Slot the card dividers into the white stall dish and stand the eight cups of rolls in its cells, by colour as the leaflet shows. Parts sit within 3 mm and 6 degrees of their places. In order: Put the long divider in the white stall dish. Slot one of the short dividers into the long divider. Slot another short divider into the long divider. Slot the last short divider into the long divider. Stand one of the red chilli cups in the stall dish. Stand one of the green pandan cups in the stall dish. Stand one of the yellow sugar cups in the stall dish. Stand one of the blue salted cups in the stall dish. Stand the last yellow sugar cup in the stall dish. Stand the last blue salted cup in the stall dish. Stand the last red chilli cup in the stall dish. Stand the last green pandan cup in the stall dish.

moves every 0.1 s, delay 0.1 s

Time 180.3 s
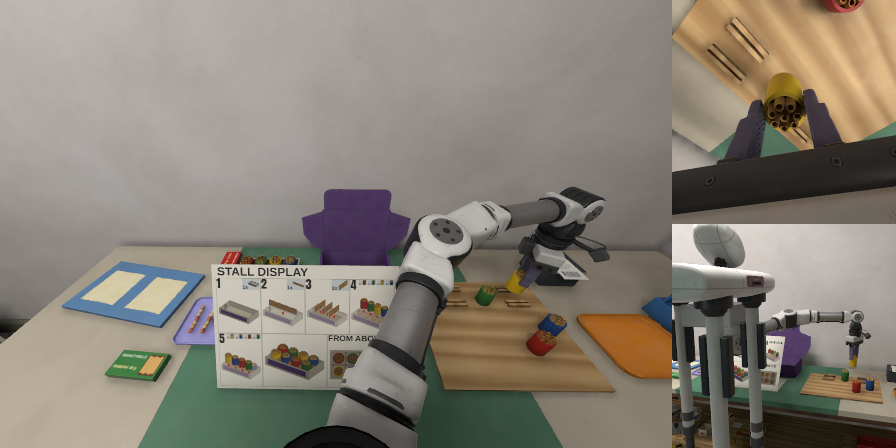C535 R624617358500600500456500410038e537561328

R444499509500489500500
R443499503499488500500
R443499500499488500500
R443499500499488500500e442494505
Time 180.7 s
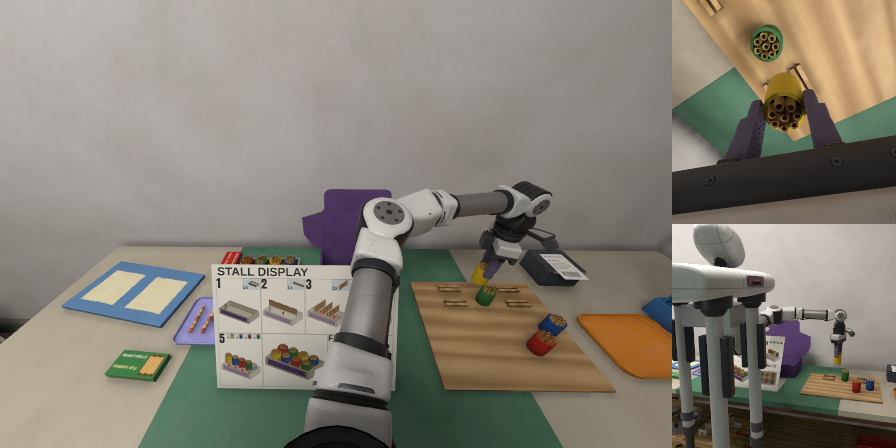C535 R601617362500600501471501404038e512557335

R443499500499489500500
R443499500499489501500
R443499500500489501500
R443499500500488500500
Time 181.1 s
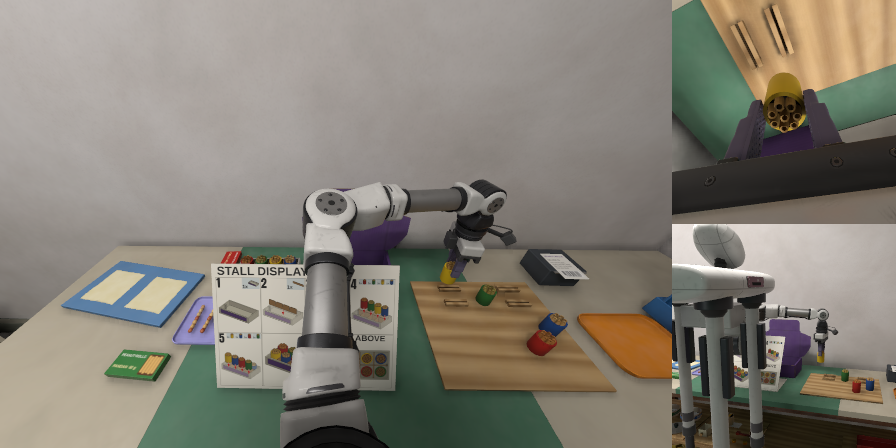C535 R577616363500600500487500401038e489553334

R443499500499488500500
R442500500499489500500
R443500501499489501500
R443500501500488501500e454497480
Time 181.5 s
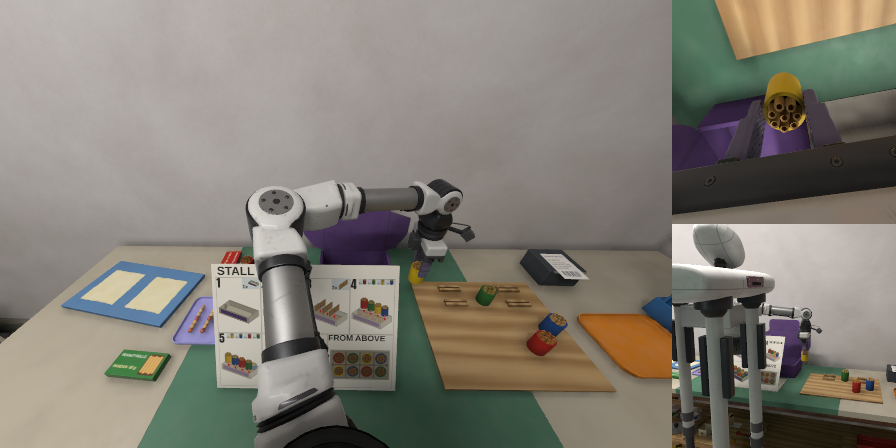C535 R553616363500600500504500400038e468550328

R443499501500488500500
R443500500500489500500
R443500500499489500500
R443500501499489501500
